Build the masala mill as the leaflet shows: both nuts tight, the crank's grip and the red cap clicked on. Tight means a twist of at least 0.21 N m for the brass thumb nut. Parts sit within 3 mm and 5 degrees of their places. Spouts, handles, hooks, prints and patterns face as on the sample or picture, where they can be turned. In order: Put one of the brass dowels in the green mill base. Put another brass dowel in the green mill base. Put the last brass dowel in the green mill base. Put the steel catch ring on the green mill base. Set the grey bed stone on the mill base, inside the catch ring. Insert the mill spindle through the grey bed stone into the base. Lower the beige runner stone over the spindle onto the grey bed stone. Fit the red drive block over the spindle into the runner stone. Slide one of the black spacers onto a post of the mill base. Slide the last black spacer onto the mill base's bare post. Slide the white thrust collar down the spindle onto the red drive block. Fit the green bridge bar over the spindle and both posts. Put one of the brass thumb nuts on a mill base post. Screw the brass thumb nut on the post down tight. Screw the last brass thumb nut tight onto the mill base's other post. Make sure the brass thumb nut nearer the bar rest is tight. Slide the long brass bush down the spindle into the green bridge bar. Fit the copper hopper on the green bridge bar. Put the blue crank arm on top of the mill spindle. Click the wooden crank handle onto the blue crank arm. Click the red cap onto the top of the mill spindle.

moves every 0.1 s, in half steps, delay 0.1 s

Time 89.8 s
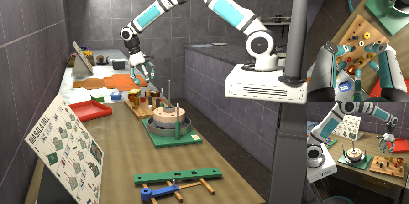C517 R485586626529596503404529501066t500458647i539487647m524533647r476533647l461487647e546478585

R511556583497536500500
R512564574497530500500
R511566560497524500500
R509560541500518500500
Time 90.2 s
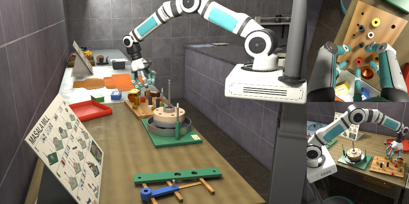C517 R487599643530595492408531524066t500458647i539487647m524533647r476533647l461487647e543494597

R506546521501510502500
R502528506
R503514500
R503504500
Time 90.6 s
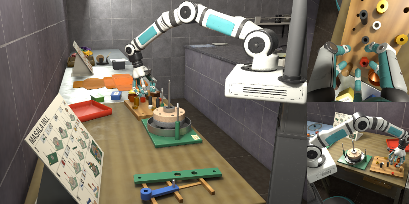C517 R488608647529595490410531530066t500458647i539487647m524533647r476533647l461487647e542500600

hold
hold
R502498499
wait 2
R502498496
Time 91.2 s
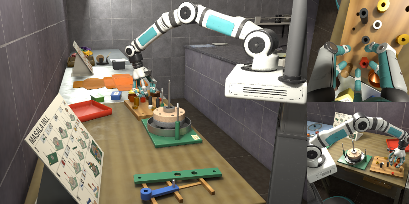C517 R488608647529595490409531529066t500458647i539487647m524533647r476533647l461487647e542500600

hold
hold
hold
R501506502
R500512500500498500500
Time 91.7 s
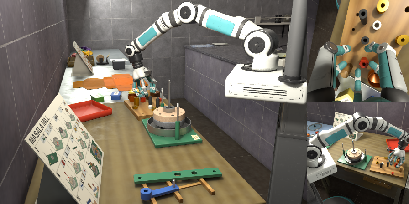C517 R488608647529595491409531529066t500458647i539487647m524533647r476533647l461487647e542500600

R500518500
R502518499500498500500
R503516500
R503508500
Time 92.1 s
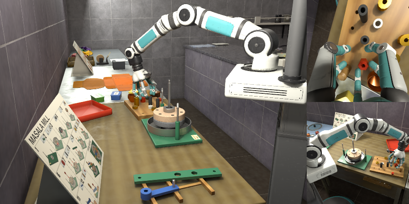C517 R487613647529595491409531528066t500458647i539487647m524533647r476533647l461487647e541503600

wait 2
R502498499
hold
Rt500502500i499501500m499498500r501498500l502501500
Rt500505500i495502500m497496500r503496500l505502500
R503500500t500508500i492503500m495493500r505493500l508503500
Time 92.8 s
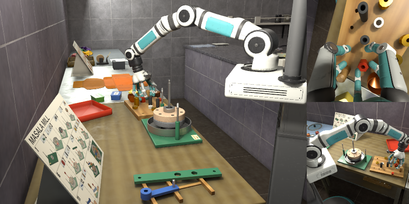C517 R487613647529595491409531528063t500460647i538488647m523531647r477532647l463488647e541503600

Rt500510500i490503500m494492500r507491500l510503500
Rt500505500i495501500m497496500r504496500l505501500
Rt500505500i495501500m500501500r500501500l505501500
Rt500501499i497501499m496497498r504497498l503501499
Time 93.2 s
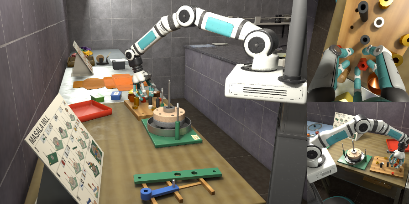C517 R487614647529595491409531528050t500469647i530490647m521526647r479526647l471490647e541503600

Rt500502498i497501498m495496497r505495497l504501498
R502498499t500503499i496502498m494494498r506494498l504502498
Rt500502500i497501499l503501499
hold
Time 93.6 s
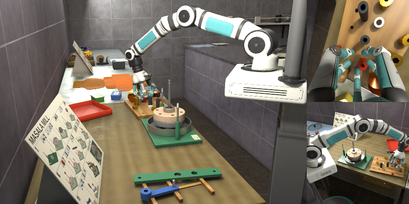C517 R487614647529595491409531528043t500472645i526492645m520523646r480523646l475492645e541503600

hold
hold
R503482498500498500500
R504464492500496500500
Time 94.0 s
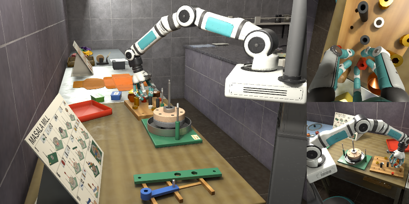C517 R488613647530595491409531528043t500472646i525492645m520522646r480523647l476492645e541502600

R507440479500492500500
R511424466500484500500
R514416450500476500500
R520418438500470500500
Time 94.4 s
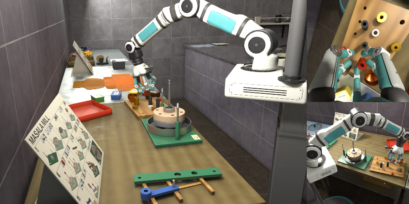C517 R490598640530595495406531517043t500472646i525492645m520522646r480523647l476492645e545488594

R522424431500466500500
R523428429499464498500
R522436427499464498500
R522442427500466500500
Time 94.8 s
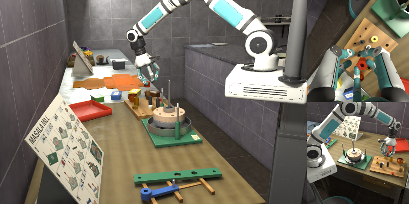C517 R494583625531595503405531492043t500472646i525492645m520522646r480523647l476492645e552470582

R523446429500466500500
R523448429499464498500
R523452429499464498500
R524454427499466498500
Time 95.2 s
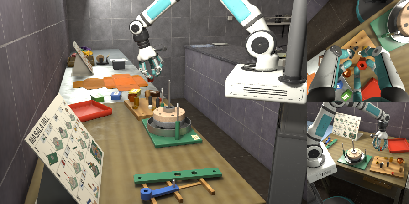C517 R499572609529595511411531467043t500472646i525492645m520522646r480523647l476492645e561459570

R526456429500466500500
R524458430500464500500
R523460429497464500500
R523462429497466500500
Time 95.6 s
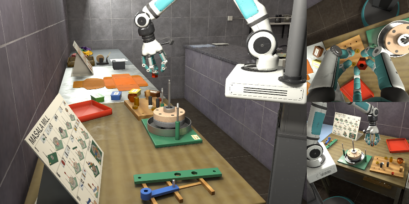C517 R504564594525595519423531444043t500472646i525492645m520522646r480523647l476492645e572451560

R524464430500466500500
R524466430500464500500
R526468429499464498500
R526468429499466498500
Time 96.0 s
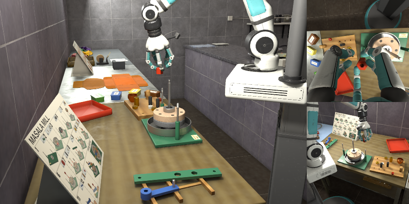C517 R509556578519595525441531426043t500472646i525492645m520522646r480523647l476492645e584446553

R524472430497466500500
R524476433497464500500
R522486437500468500500
R520498444500472500500
